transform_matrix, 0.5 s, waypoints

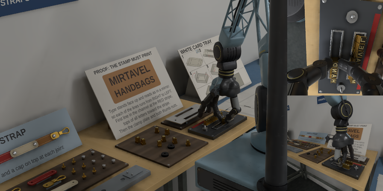R 517 -321 35, 5 0 -100, 99 12 5, 6, tips 0 -16 175, 30 95 176, 0 14 177, -30 95 176. Base. Camera -606 1072 809, 71 -61 -35, -67 -74 -6
matrix: -0.120 0.991 0.054 0.517 0.993 0.120 0.005 -0.321 -0.002 0.054 -0.999 0.035; gripper: 0.006; thumb: 0.000 -0.016 0.175; index: 0.030 0.095 0.176; middle: 0.000 0.014 0.177; ring: -0.030 0.095 0.176
base: 0.000 0.000 0.000

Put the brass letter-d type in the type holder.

gripper: 0.010; thumb: 0.000 -0.018 0.176; middle: 0.000 0.015 0.177
